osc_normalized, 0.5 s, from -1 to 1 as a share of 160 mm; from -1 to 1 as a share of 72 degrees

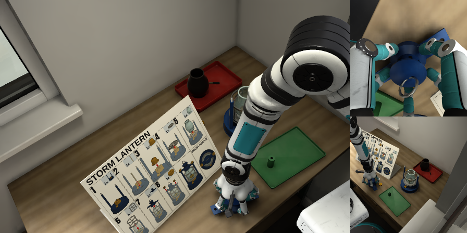R 367 236 41, 0 0 -100, 98 -18 0, 64, tips 0 -40 147, 38 -12 147, 23 32 147, -23 32 147, -38 -12 147. Base. Camera 8 520 1065, 58 -22 -78, -49 -86 -12

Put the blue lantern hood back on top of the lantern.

[0.000, 0.000, 0.000, 0.000, 0.000, 0.000, 0.48, 0.000, 0.085, 0.000, -0.070, 0.025, -0.002, -0.044, -0.068, 0.000, 0.050, -0.068, 0.000, 0.080, 0.024, 0.000, 0.000, 0.000, 0.000]
